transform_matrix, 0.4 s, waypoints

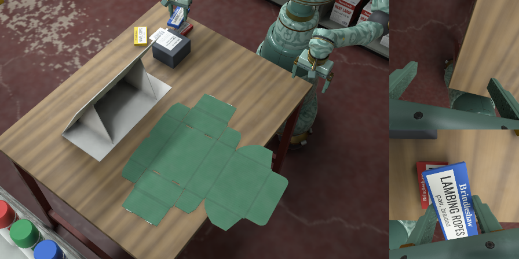R 342 -410 59, -1 -1 -100, 20 -98 0, 54. L 433 233 152, 0 0 -100, 0 -100 0, 110. Base. Camera 1551 486 1459, -46 -30 -84, -56 83 1
right matrix: 0.980 0.201 -0.012 0.342 0.201 -0.980 -0.007 -0.410 -0.013 0.004 -1.000 0.059; gripper: 0.054
left matrix: 1.000 0.000 -0.001 0.433 0.000 -1.000 -0.001 0.233 -0.001 0.001 -1.000 0.152; gripper: 0.110
base: 0.000 0.000 0.000

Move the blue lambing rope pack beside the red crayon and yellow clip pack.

right matrix: 0.999 -0.043 -0.011 0.346 -0.043 -0.999 -0.009 -0.477 -0.011 0.009 -1.000 0.038; gripper: 0.051
